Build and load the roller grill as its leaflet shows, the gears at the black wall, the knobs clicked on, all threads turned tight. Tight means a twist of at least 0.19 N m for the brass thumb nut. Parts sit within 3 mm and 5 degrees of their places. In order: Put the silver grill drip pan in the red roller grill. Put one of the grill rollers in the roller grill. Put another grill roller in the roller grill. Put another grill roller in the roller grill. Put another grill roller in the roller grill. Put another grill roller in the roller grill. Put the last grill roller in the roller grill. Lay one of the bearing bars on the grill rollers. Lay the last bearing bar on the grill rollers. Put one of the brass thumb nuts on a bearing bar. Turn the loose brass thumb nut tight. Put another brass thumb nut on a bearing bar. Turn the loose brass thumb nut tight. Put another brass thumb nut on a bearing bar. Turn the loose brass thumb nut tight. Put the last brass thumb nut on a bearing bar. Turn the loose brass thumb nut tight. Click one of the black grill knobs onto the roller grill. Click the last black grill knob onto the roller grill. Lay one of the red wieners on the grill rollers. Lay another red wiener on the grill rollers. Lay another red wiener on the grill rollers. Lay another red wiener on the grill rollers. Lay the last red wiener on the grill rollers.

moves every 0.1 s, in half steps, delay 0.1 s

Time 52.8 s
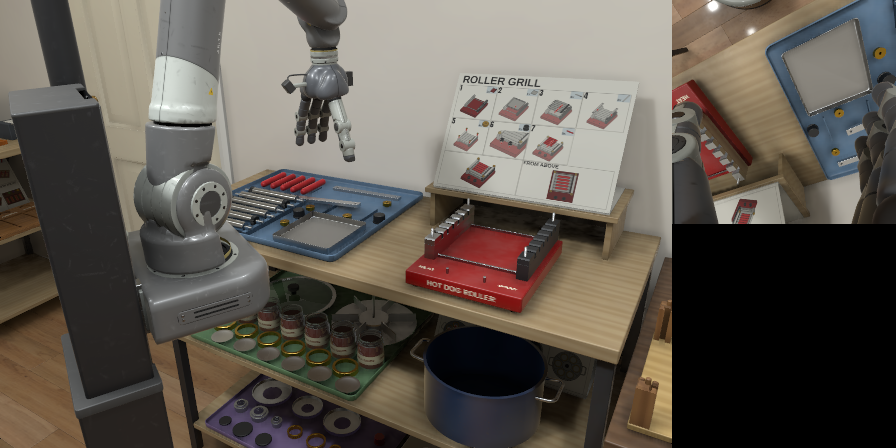C523 R492589570500600500453500588152t500408676i530590678m500590678r470590678e451486487

hold
B502500505
B508500517
B517500533
B524501547
R500502502 B529502559
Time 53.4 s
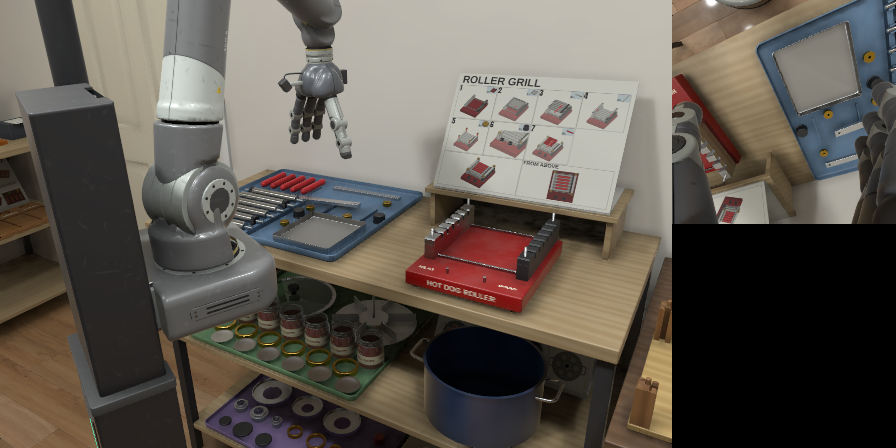C523 R489589577500600500447500585152t500408676i530590678m500590678r470590678e452486490

R496500501 B533502565
B535502567
B534502567
B531502562
B526501552
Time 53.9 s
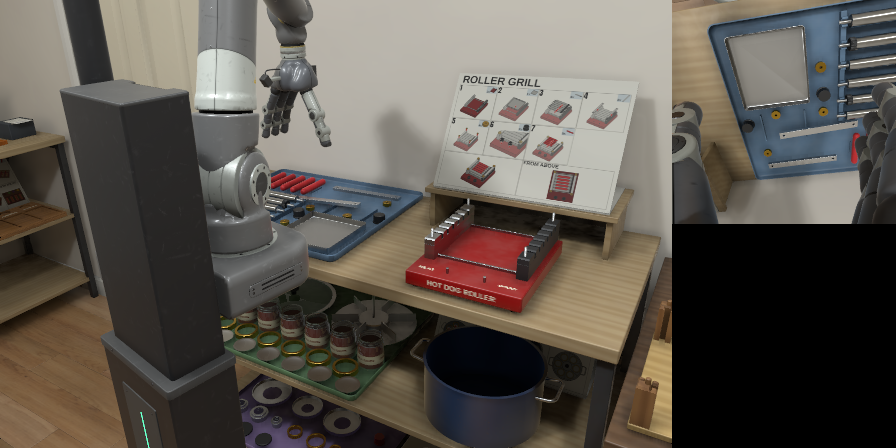C523 R472589600500600500428500569152t500408676i530590678m500590678r470590678e458486507

B520501538
B512501524
hold
R502498498
hold
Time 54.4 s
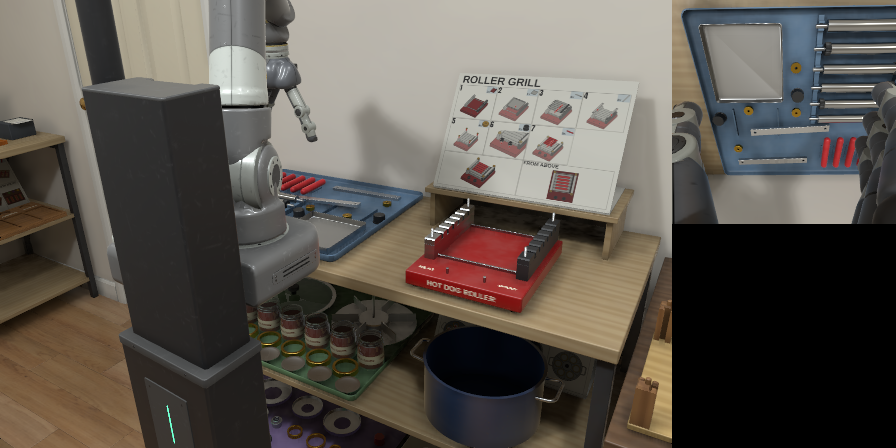C523 R463589608500600500421500561152t500408676i530590678m500590678r470590678e460486516

hold
hold
hold
B500500500
R500506500e500506500
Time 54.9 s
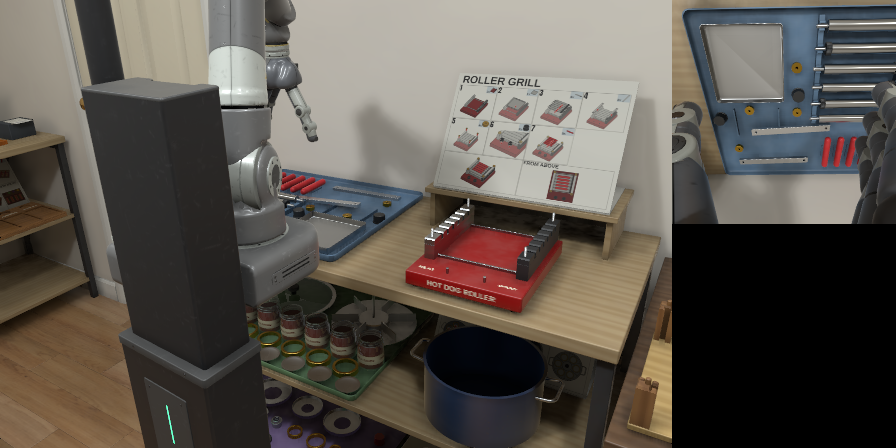C523 R464589608500600500421500562152t500408676i530590678m500590678r470590678e460486515

R500520500e500520500
R500536500e500534500
R500546500e500542502
R500550500e500544502
R500548500e500542502
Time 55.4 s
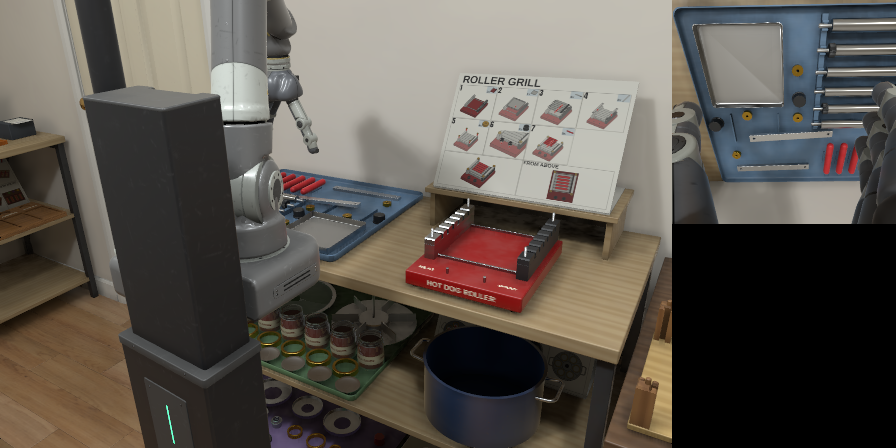C523 R464598608500600500421500562152t500408676i530590678m500590678r470590678e460493516

R500542498e500540500
R500538500e500540498
R502532500e499540496
R502520500e499532496
hold
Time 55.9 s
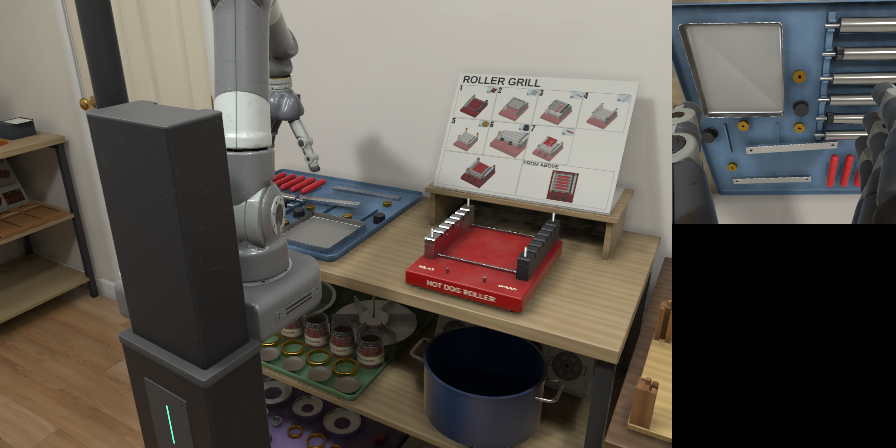C523 R464608608500600500421500562152t500408676i530590678m500590678r470590678e460504516

hold
hold
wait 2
Rt500498499i500502499m500502499r500502499
Rt500491494i500509495m500509495r500509495
Rt500481488i500519489m500519489r500519489
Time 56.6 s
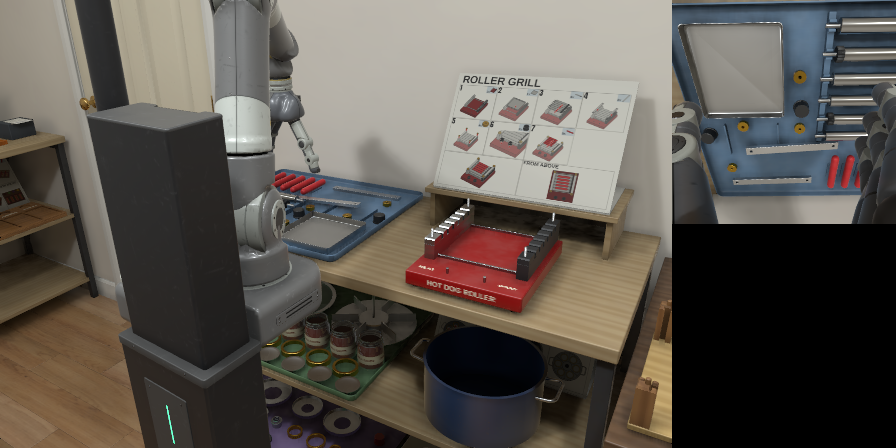C523 R464609608500600500421500562152t500407676i530590678m500590678r470590678e460506515

Rt500475482i500522486m500522486r500522486
Rt500479484i500521486m500521486r500521486
hold
Rt500494494
Ri500502498m500502498r500502498
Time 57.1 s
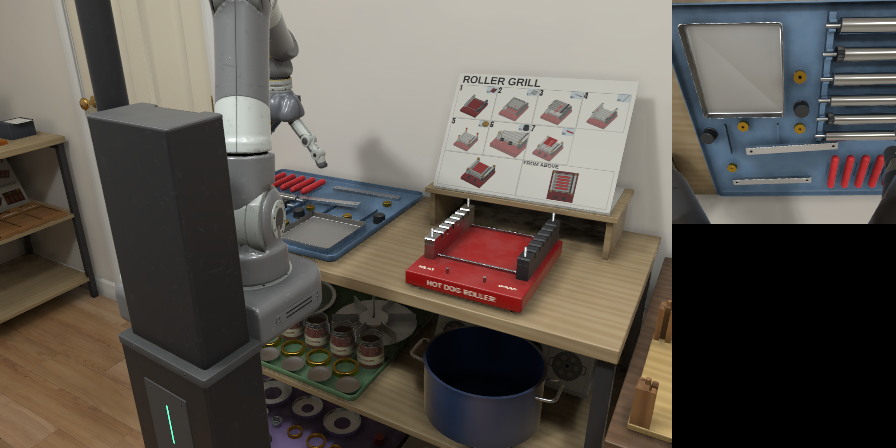C523 R464609608500600500421500562152t500383659i530617662m500617662r470617662e460506515

hold
R502504500500494500500t500509507i500491505m500491505r500491505
R503510497500484500500t500502502i500499501m500499501r500499501
R509520494500472500500t500509506i500496503m500496503r500496503
R515532493500456500500t500503503i500496502m500496502r500496502
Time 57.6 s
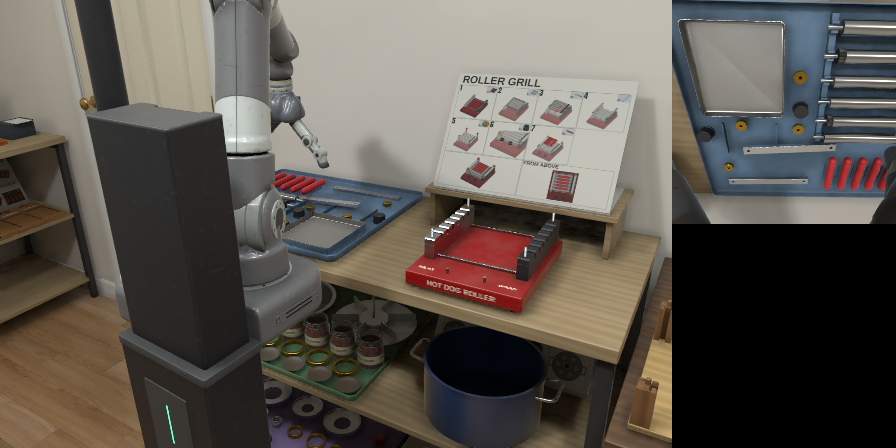C523 R464610608500600500418500557152t500385660i530614663m500614663r470614663e460506516

R519540492500444500500i500494503m500494503r500494503
R520544490500438502500i500497501m500497501r500497501
R520544490500434502500t500503503i500496503m500496503r500496503
R522546489500432500500t500503502i500497502m500497502r500497502
R522548489500432500500t500513508i500491505m500491505r500491505
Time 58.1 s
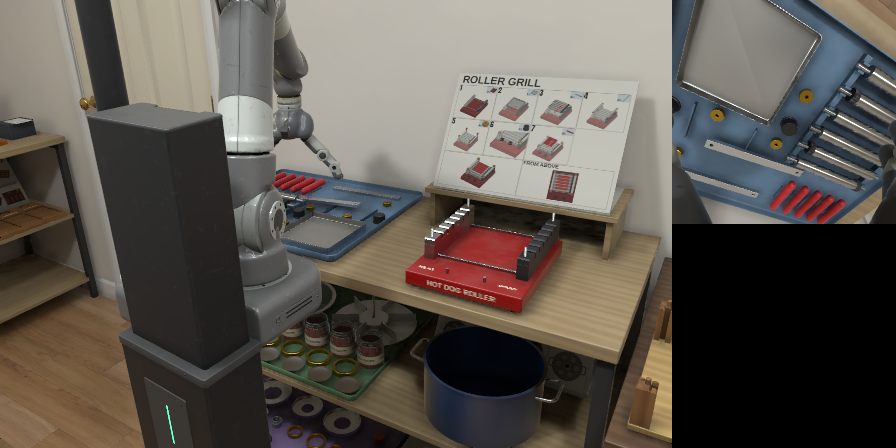C523 R469620605499600500400499507152t500388663i530610665m500610665r470610665e463507518

R522548489500434500500t500503502i500498501m500498501r500498501
R522546489502434500500t500510506i500495503m500495503r500495503
R522546489500432500500t500497498i500502499m500502499r500502499
R520544490500436500500t500505503i500498502m500498502r500498502
R518540490500442502500t500494497i500503499m500503499r500503499
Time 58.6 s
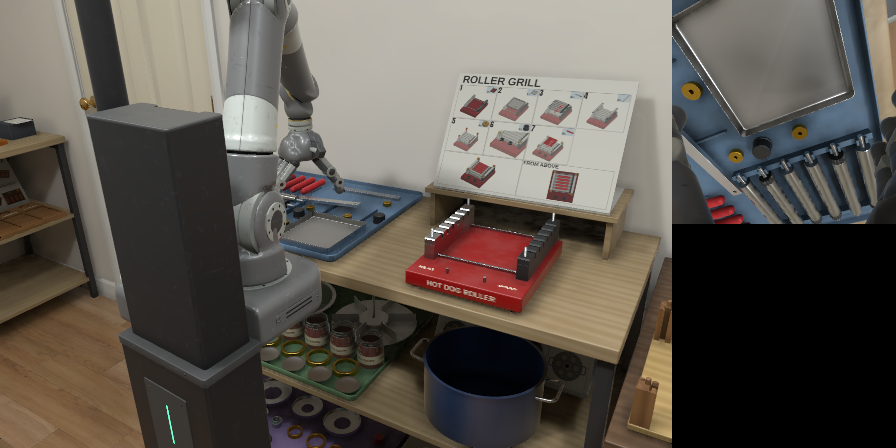C523 R475634602499600499417499444152t500397668i530603669m500603669r470603669e467509522

R514530491500454502500
R509520496500468500500t500495497
R505512497500482500500i500501499m500501499r500501499
R502506500
hold
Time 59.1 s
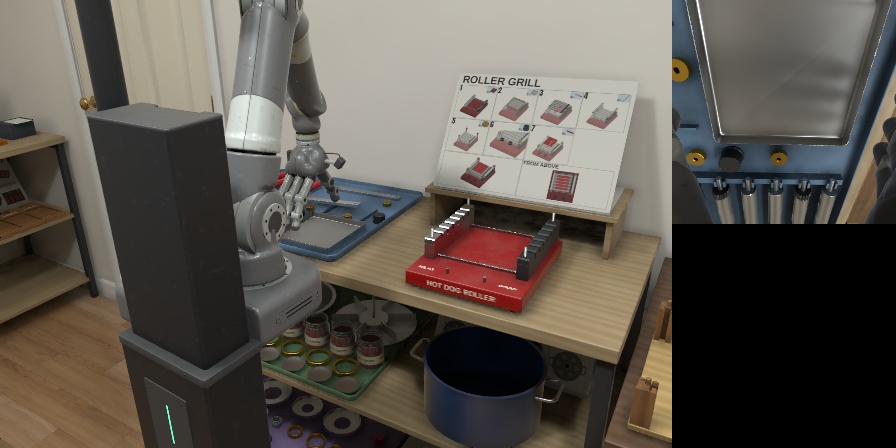C523 R479641601499600498444498417152t500392666i530606668m500606668r470606668e471510525

hold
R502510500
R502524502
R502536502
R502540502500502498500
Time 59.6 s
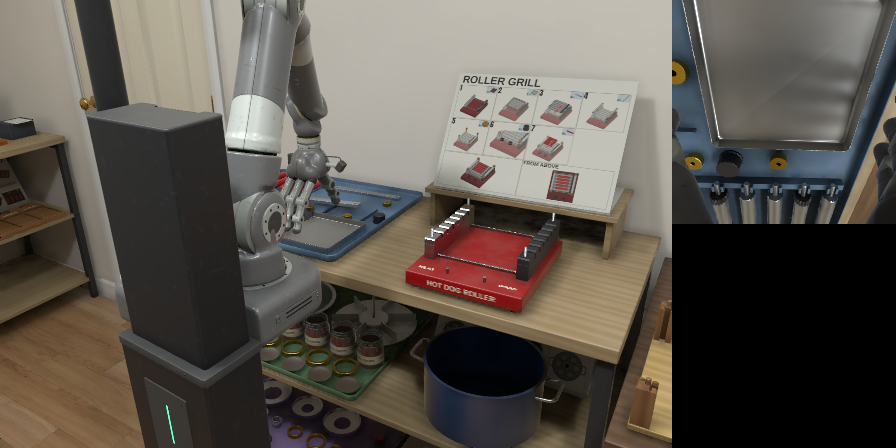C523 R479644601499600499444498417152t500391665i530606668m500606668r470606668e472511527

R502534500
R500526500
R500514502
R502504502
R502500502
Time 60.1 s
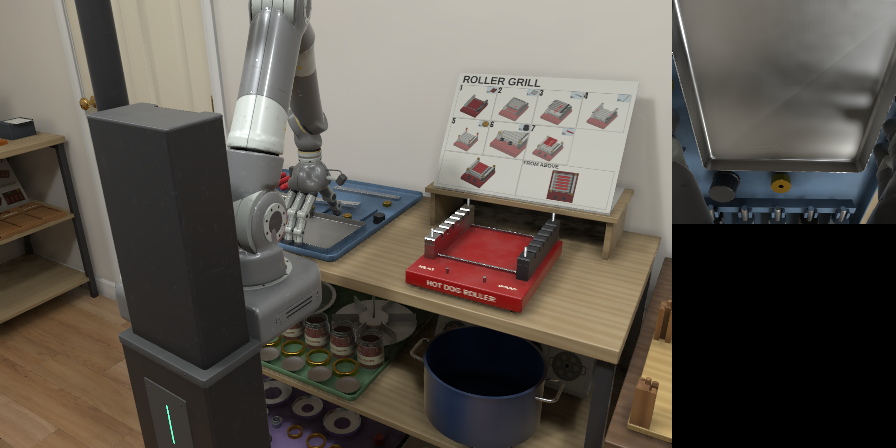C523 R479652601499600498443498418152t500391665i530606668m500606668r470606668e474514532

R502500502
hold
hold
R500502500
R498502498
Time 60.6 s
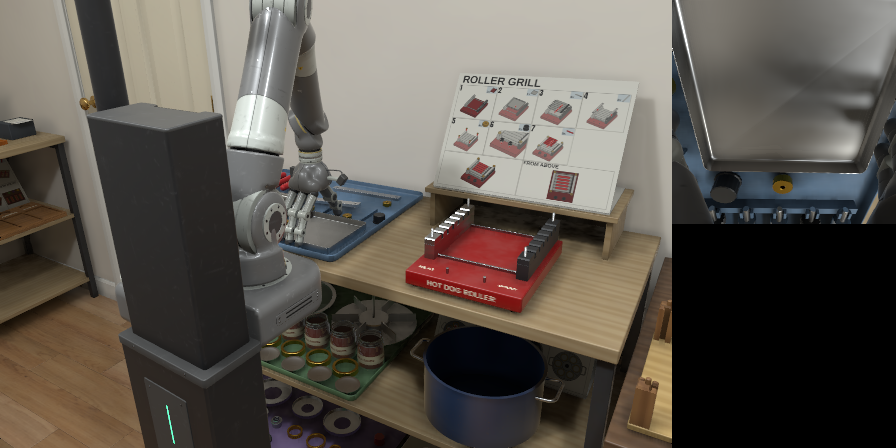C523 R480652602499600498443498418152t500391665i530606668m500607668r470607668e475514532

R498504498
hold
hold
hold
Rt500504504i500495504m500495504r500495504
hold
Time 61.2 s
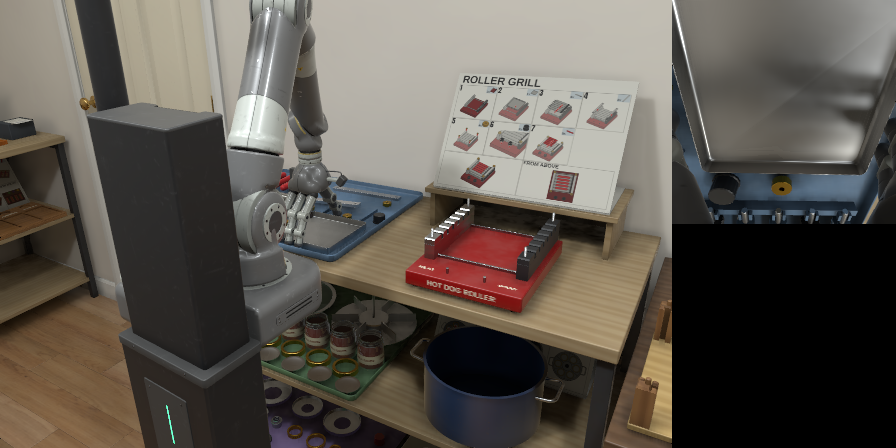C523 R479653601500600498443498418152t500391665i530606668m500606668r470607668e475514532

Rt500506505i500495504m500495504r500498502
Rt500512507i500501499m500501499r500502499
Rt500513507
Rt500512506i500494503m500494503r500495503
R500502498t500520508i500485507m500485507r500487506
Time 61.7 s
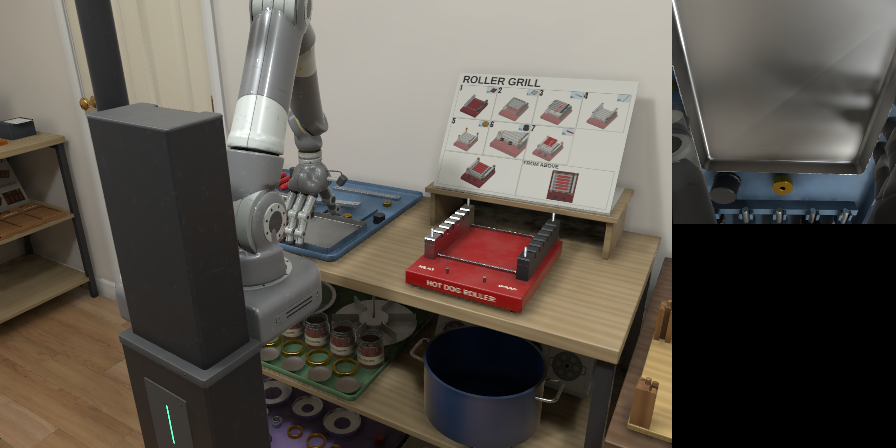C523 R480653602500600499443499418152t500400672i530605669m500605669r470606669e475514532

Rt500529511i500477510m500477510r500480509
Rt500533511i500477509m500477509r500481508
hold
Ri500479509m500479509
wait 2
R500488500
R502472500
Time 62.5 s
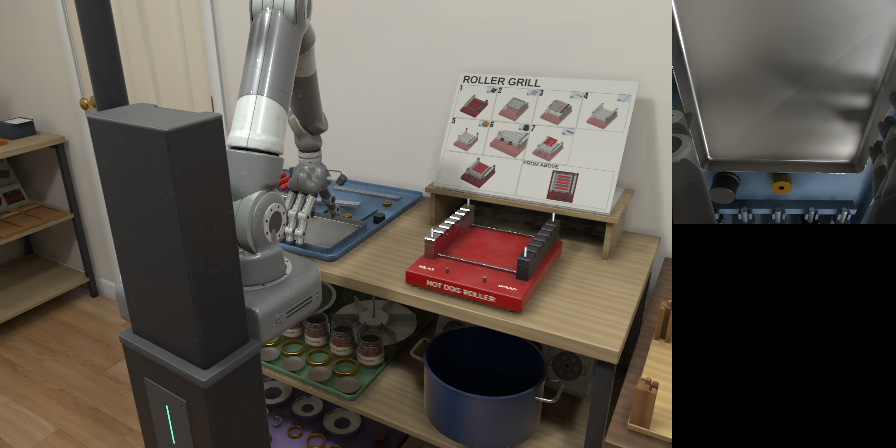C523 R479652601499600498443498418152t500401672i530602671m500602671r470602671e475514532

R509462496502508500500
R520456490500518500500t500531511
R537458482498534498500
R554460474497548497500
R567460467497560497500
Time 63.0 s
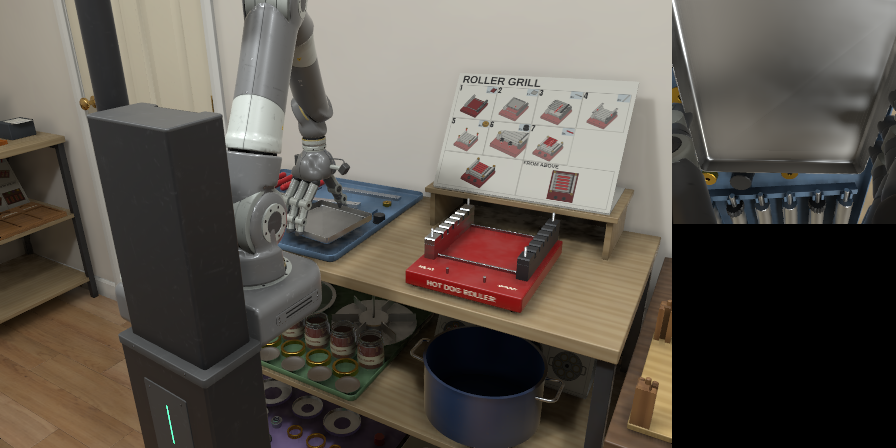C523 R484643599500600498432498427152t500400672i530602671m500602671r470602671e472511525

R572462464495566497500
R576464463493568497500
R576466463493568497500i500478509m500478509r500484507
R574466462493568497500
R574468462494568499500
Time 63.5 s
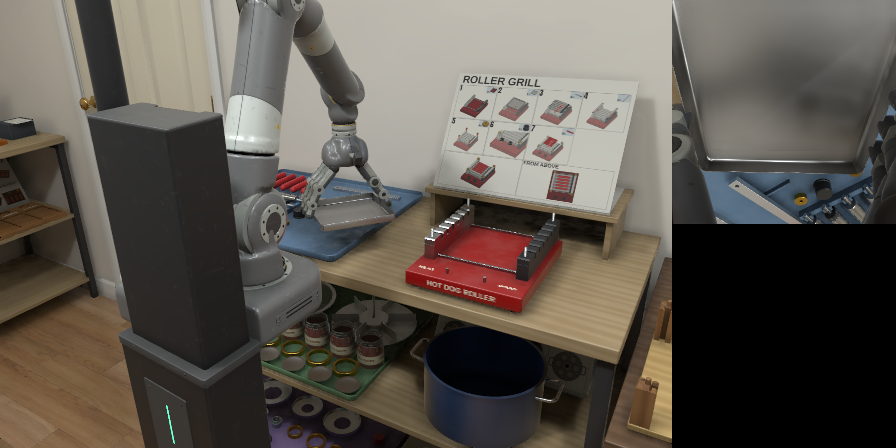C523 R505632588499600494401498487152t500400672i530601672m500602671r470602671e472508517

R576470463494566501500
R576470463494566501500
R576472463494568501500
R574474462492568502500
R576476461493568504500
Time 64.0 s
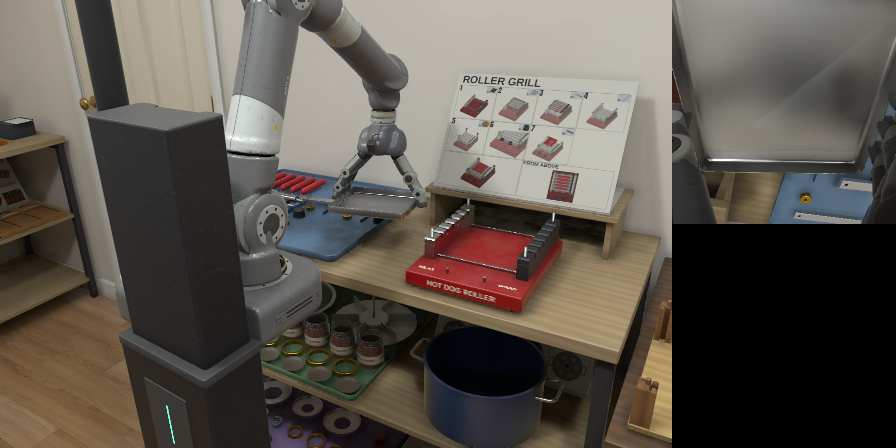C523 R524625578493599492411498545152t500400672i530601672m500601672r470602671e475508515

R576476461495568503500t500530511
R576478461497568503500
R576480461497566505500e524510509
R576484461497566505500
R574488462499566504500
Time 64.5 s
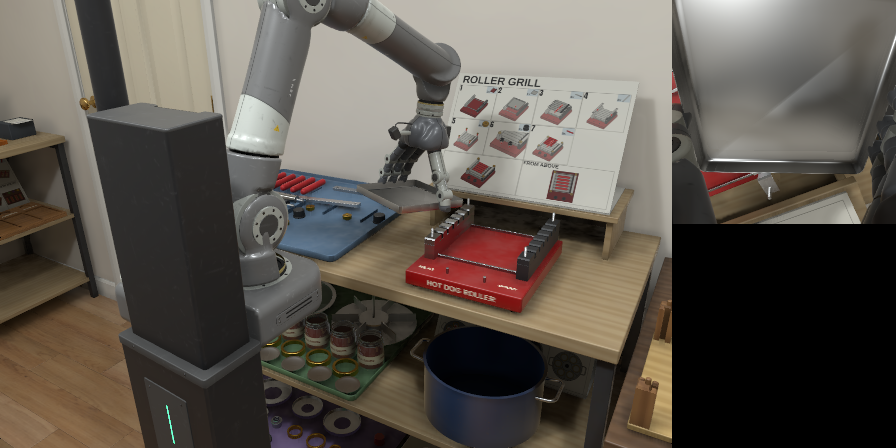C523 R544619567484599495458498591152t500400671i530601672m500601672r470601671e483510516

R575492459499568504500
R575494459499568506500
R576500461501566506500
R572508462501564504500
R562516464503558503500
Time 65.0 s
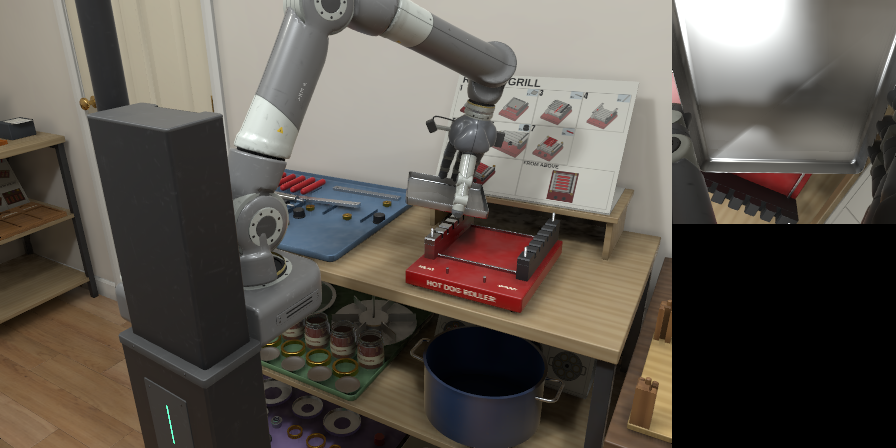C523 R565617556479598506522498597152t500400671i530601672m500601672r470601671e493514518

R549524473502546502500
R531528483502528500500
R514528491500514500500t500530511m500478509r500486506
R503516497
hold
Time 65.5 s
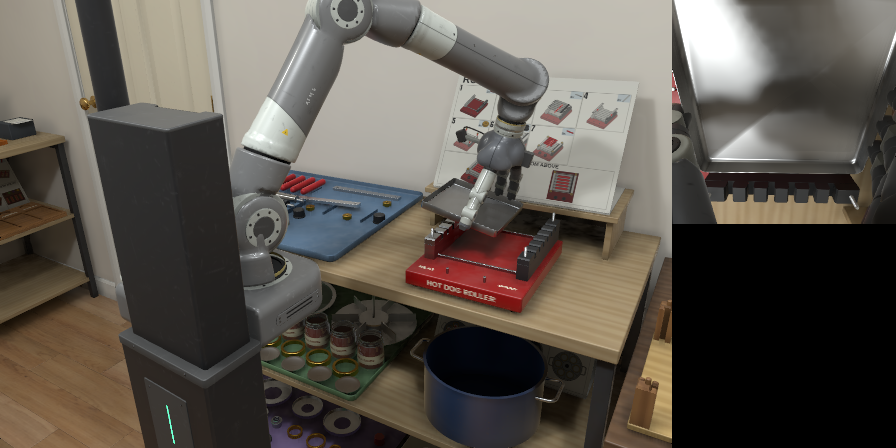C523 R576624549481597515557499582152t500400671i530601672m500601672r470601671e500518518

hold
hold
R500498500
hold
R507504494502500502500
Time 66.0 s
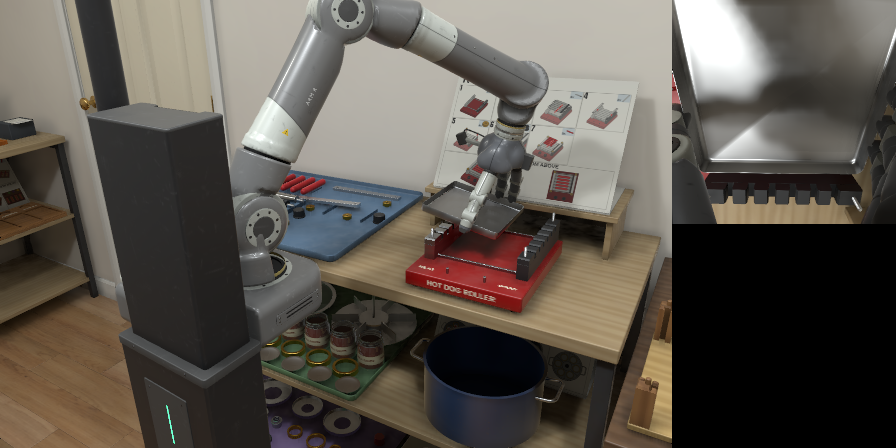C523 R576624549481597515557498582152t500399671i530600672m500601672r470601672e500519519

R518516488
R530528479501500504500
R539536473501498506500
R537540474501498506500
R529540482498498502500
